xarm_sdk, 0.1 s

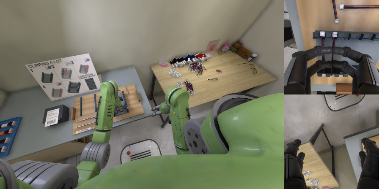R 281 -219 113, 10 -3 -100, 29 96 0, 126, tips 18 -79 144, 18 78 144, -18 78 144, -18 -78 144. L 426 78 48, 0 1 -100, 100 6 0, 0, tips 18 7 129, 18 -5 129, -18 -6 129, -18 8 132. Base. Camera 98 -18 708, 51 -14 -85, -25 -97 0
right.set_servo_cartesian([281.4, -219.3, 112.5, 180.0, 5.7, 163.3])
right.set_gripper_position(850)
right.move_thumb(18.4, -78.7, 144.2)
right.move_index(18.4, 78.3, 144.4)
right.move_middle(-18.4, 78.3, 144.4)
right.move_ring(-18.4, -78.3, 144.4)
left.set_servo_cartesian([425.7, 77.9, 48.0, 179.8, -0.3, 93.5])
left.set_gripper_position(0)
left.move_thumb(18.4, 6.8, 128.5)
left.move_index(18.4, -5.1, 128.9)
left.move_middle(-18.4, -5.5, 128.9)
left.move_ring(-18.4, 8.3, 131.6)
base.move(0.0, 0.0, 0.0)

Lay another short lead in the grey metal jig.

right.set_servo_cartesian([281.7, -219.1, 112.5, 180.0, 5.7, 163.3])
right.move_thumb(18.4, -79.1, 143.9)
right.move_index(18.4, 78.6, 144.2)
right.move_middle(-18.4, 78.6, 144.2)
right.move_ring(-18.4, -78.7, 144.2)
left.set_servo_cartesian([425.5, 77.9, 56.9, 179.8, -0.2, 93.5])
left.move_thumb(18.4, 6.4, 128.8)
left.move_index(18.4, -2.3, 128.0)
left.move_middle(-18.4, -4.3, 129.5)
left.move_ring(-18.4, 1.3, 126.5)
